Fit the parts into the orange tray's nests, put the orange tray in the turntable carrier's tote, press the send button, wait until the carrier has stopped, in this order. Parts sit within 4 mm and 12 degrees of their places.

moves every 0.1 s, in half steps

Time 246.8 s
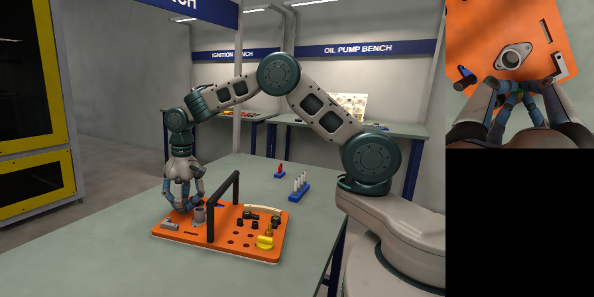C515 R472592431500600499400500508015t500483657i518500657m500517658r483500657e534497410

Rt500507497i488500494m500488494r511500495
Rt500501500i500500501m500501500r499500500
Rt500498500i502500500m500502500r498500500
Rt500496500i504500500m500504500r496500500
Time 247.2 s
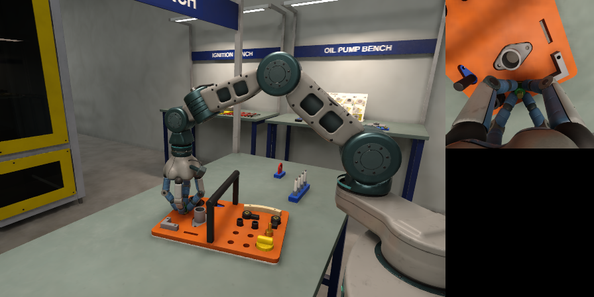C515 R472592431500600499400500508020t500481657i520500658m500519658r481500658e534497410

Rt500491499i509500499m500510499r491500499
Rt500490500i509500499r491500500
Rt500494500i506500500m500507500r493500500
Rm500502500
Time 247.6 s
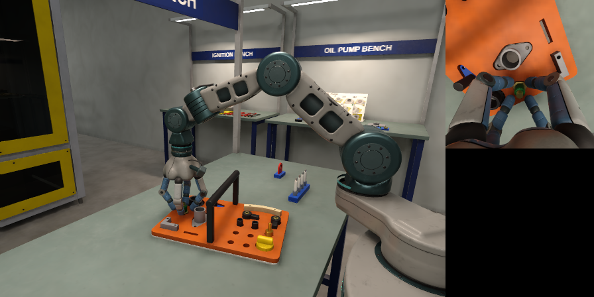C515 R472592431500600499400500508037t500471657i528500657m500528657r473500657e534497410

Rr499500500
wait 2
R500482500
R500462500
R500446500
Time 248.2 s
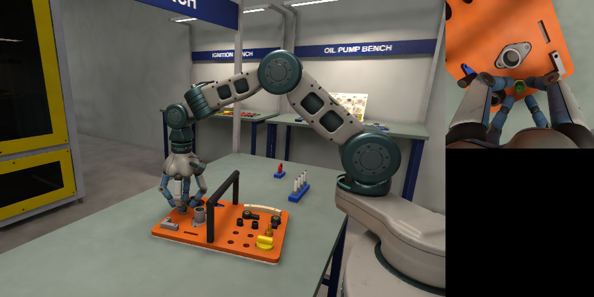C515 R472588431500600499400500508037t500472657i528500658m500528657r472500657e535495410

R502440500
R503448505
R512462511
R532480532500496500500
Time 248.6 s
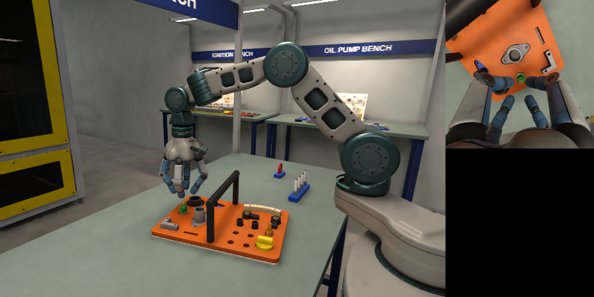C515 R473578432500600499400500508037t500472657i528500658m500528657r472500657e538492409

R553490555500494500500
R568494571502494500500
R573494576502494498500
R575494577502494498500
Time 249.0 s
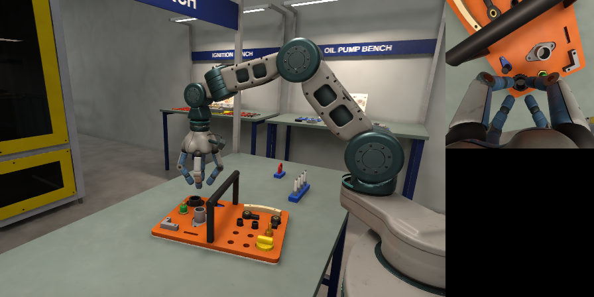C515 R484576443499600500400499504037t500472657i528500658m500528657r472500657e548489414

R577494577502494498500e551500530
R577496577502492500500e551500530
R577494577502492500500e545498529
R575494577502492498500e541498526
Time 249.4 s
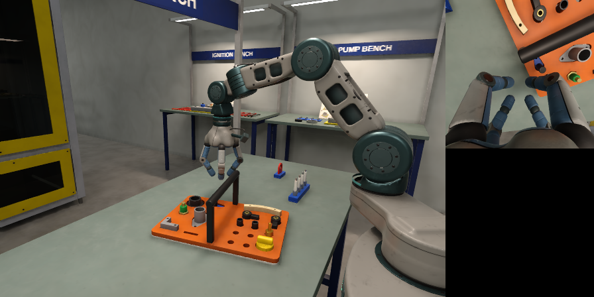C515 R502575461499600502400499498037t500472657i528500658m500528657r472500657e558488420

R574494579502494498500
R576496579502494498500
R576496579502494498500
R575494577502492498500
